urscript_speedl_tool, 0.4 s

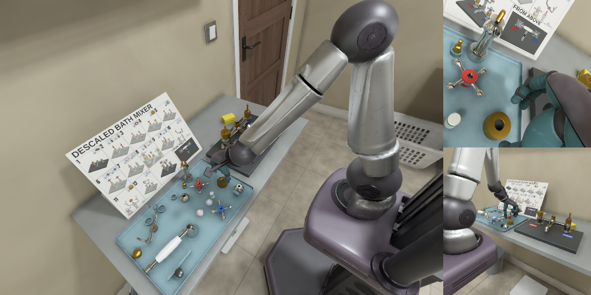R -52 618 474, 0 100 1, -56 0 83, 52, tips 14 13 125, 24 80 125, 6 80 125, -10 40 66, -22 39 59. Base. Camera 1504, -6 71 71, 100 9 0

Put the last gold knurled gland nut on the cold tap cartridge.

speedl(in_tool([0.002, 0.001, 0.076, 0.00, 0.02, 0.00]), a=5)
rq_move(119)
set_thumb([0.000, 0.000, 0.000])
set_index([0.000, 0.000, 0.000])
set_middle([0.000, 0.000, 0.000])
set_ring([0.000, 0.000, 0.000])
set_little([0.000, 0.000, 0.000])
set_base([0.000, 0.000, 0.000])
